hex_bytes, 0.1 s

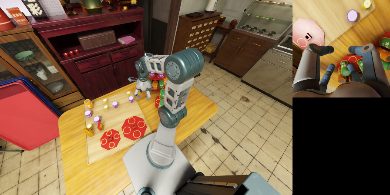R -18 589 508, 1 100 3, 84 -2 54, 66, tips 0 -42 157, 42 0 158, 0 42 157, -43 0 157. Base. Camera 1545, 0 78 63, 100 0 0

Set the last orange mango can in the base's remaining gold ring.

8BF70D8237F681674197A800800800800800800800800800800800800800800800
